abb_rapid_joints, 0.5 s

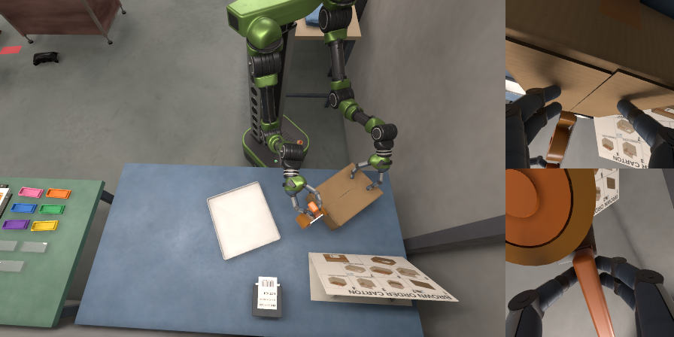R joints 25 19 122 -19 -68 -56, 661 -482 1084, 99 -11 2, 9 89 45, 17, tips 0 -18 144, 12 14 146, -12 17 146. L joints -23 39 79 9 -65 -128, 700 -161 914, 5 -72 -70, 98 16 -9, 67, tips 0 43 145, 12 -42 146, -12 -42 147. Torso joints 473. Base. Camera 698 -776 1910, -34 25 -91, 64 77 -3
T_ROB_R: MoveAbsJ [25.2,18.8,121.7,-18.8,-68.2,-56.0], vmax, fine, tool0;
T_ROB_R: g_MoveTo 16.6;
T_ROB_R: Set_thumb [0.0,-18.5,144.3];
T_ROB_R: Set_index [11.5,13.5,145.6];
T_ROB_R: Set_middle [-11.5,17.0,146.1];
T_ROB_L: MoveAbsJ [-23.3,39.2,78.8,9.3,-64.9,-128.1], vmax, fine, tool0;
T_ROB_L: g_MoveTo 67.5;
T_ROB_L: Set_thumb [0.0,42.5,145.5];
T_ROB_L: Set_index [11.5,-42.5,146.4];
T_ROB_L: Set_middle [-11.5,-41.6,146.9];
Set_torso [473.4];
Set_base [0.0,0.0,0.0];

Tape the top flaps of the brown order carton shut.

T_ROB_R: MoveAbsJ [12.2,15.3,124.5,-42.3,-55.8,-64.3], vmax, fine, tool0;
T_ROB_R: g_MoveTo 1.4;
T_ROB_R: Set_thumb [0.0,2.6,134.9];
T_ROB_R: Set_index [11.5,2.1,141.8];
T_ROB_R: Set_middle [-11.5,-1.8,138.1];
T_ROB_L: MoveAbsJ [-23.3,39.3,77.3,9.2,-64.8,-128.0], vmax, fine, tool0;
T_ROB_L: g_MoveTo 79.0;
T_ROB_L: Set_thumb [0.0,51.3,145.6];
T_ROB_L: Set_index [11.5,-45.5,147.4];
T_ROB_L: Set_middle [-11.5,-41.5,147.0];
Set_base [0.0,0.1,0.0];
